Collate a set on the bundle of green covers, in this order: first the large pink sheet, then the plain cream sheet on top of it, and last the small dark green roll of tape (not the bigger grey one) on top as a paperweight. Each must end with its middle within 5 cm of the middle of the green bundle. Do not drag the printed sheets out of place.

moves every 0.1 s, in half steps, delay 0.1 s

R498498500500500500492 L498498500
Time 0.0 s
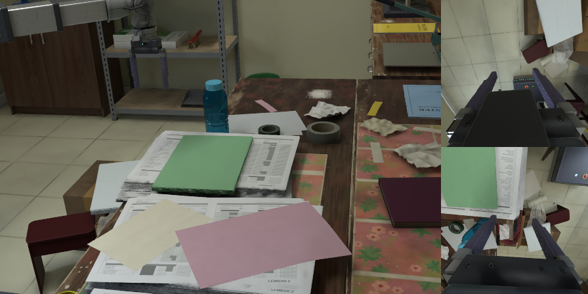C525 R442630639500600500403500524080e419567629 L264630777500600500597500476080e258567753

R506498485500498500500
R518498459498496500500
R533498430496492499500
R544498410492490499500 L500498498
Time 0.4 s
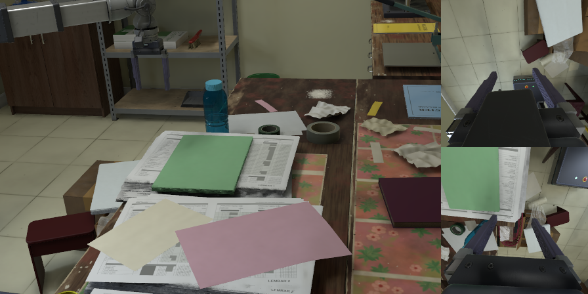C525 R445630633500600499402500522073e421567626 L264630778500600500597500476080e258567753

R550496399492490499500
R552496394492490499500
R552496394492488499500
R550496397492488499500
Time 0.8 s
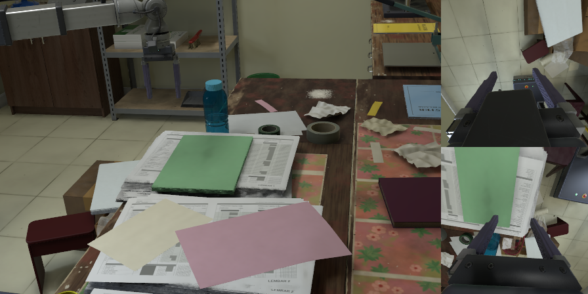C525 R455630612500600494401501514072e429567612 L264630777500600500597500476080e258567753

R550496397492488499500
R550496397492490499500
R550496397492490499500
R552494394492488499500
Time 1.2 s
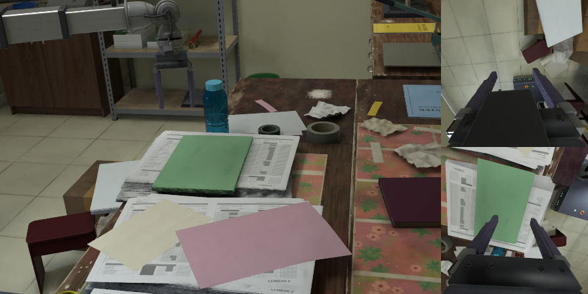C525 R466630591501599489400502506072e439567597 L264630777500600500597500476080e258567753

R552494396492488499500
R550494397491490497500
R550494397491490497500
R550494399492488499500
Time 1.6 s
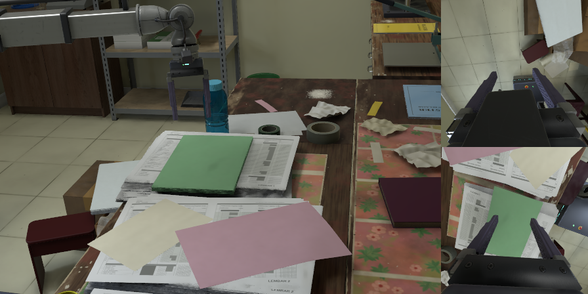C525 R477629569503599483400502498072e449567581 L264630777500600500597500476080e258567753

R552494396492488499500
R550494397492488499500
R550492397492488499500
R550492397492490499500
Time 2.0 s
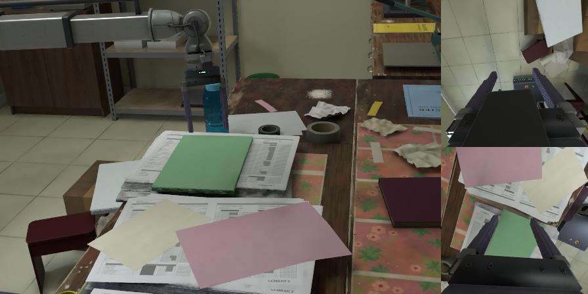C525 R488629547504598479401502489072e459567565 L264630777500600500597500476080e258567753

R550492397492490499500
R550492399492488499500
R550492399491488497500
R550492399492490499500
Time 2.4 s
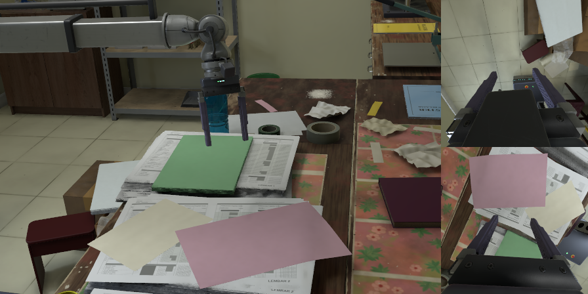C525 R499628525506596474402501480072e469567549 L264630777500600500597500476080e258567753

R550492399492490499500
R552492396492488499500
R544492410494490499500
R533492432494492499500
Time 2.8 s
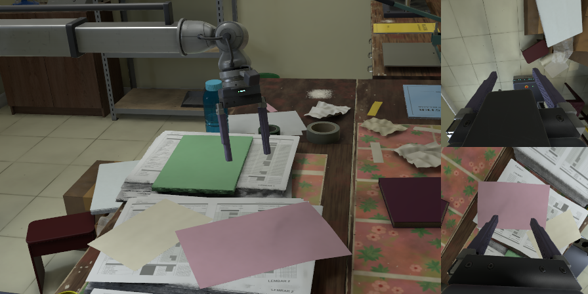C525 R510627504509595469404500473072e478567532 L264630777500600500597500476080e258567753

R518492459
R507494483498498498500
hold
hold
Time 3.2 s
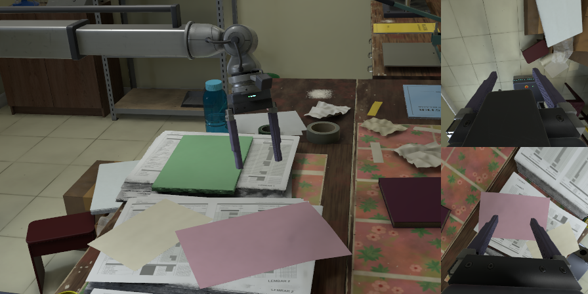C525 R513627496510594468405500470072e483567524 L264630777500600500597500476080e258567753

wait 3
R498502502e500508502 L498506500e500508500
R498514502e500518500 L498518500e500518500
R498528500e500532500 L498532500e500532500
R498540500e500540498 L498544500e500540500
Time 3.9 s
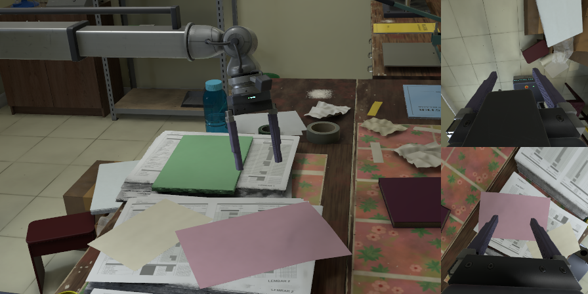C525 R513628496510594467405500470072e483569524 L264631777500600500597500476080e258569753

R498550500e501546496 L498554500e500546500
R496556501e501546494 L498558500e500546500
R496554501e501546494 L498558500e500546500
R498554500e501546496 L498560500e500546500
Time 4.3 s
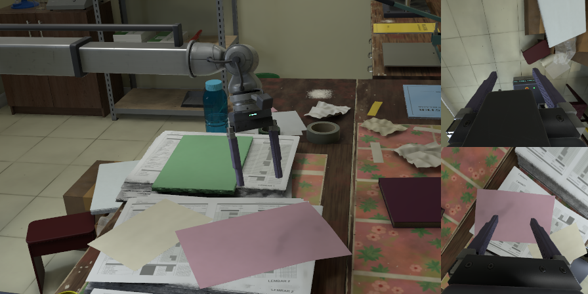C525 R513638496510594469405500470072e483578523 L264641777500600500597500476080e258578753

R500552500e502546498 L498558502e500546500
R498552500e500546500 L498558502e500546500
R498552500e500546500 L498558500e500546500
R498554500e502546498 L498560500e500546498
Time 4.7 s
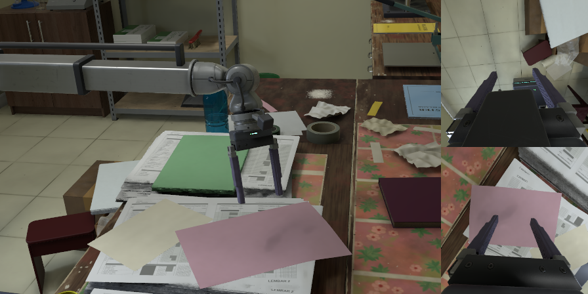C525 R513648496510595469405500470072e483588523 L264651777500600500597500476080e258588753

R498552500e500546500 L498558500e500546500
R498554500e500546500 L498558500e500546500
R498554502e500546500 L498560500e500546500
R498552502e502546500 L498558500e500546500
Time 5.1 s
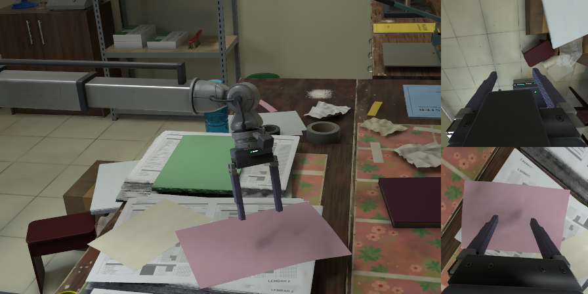C525 R513658496510595469405500470072e483598523 L264661777500600500597500476080e258598753

R498550500e500546502 L498556500e500546500
R500542500e499546504 L498548500e500546500
R500530500e499536506 L498536500e500536500
R498514500e499518504 L498518500e500518500
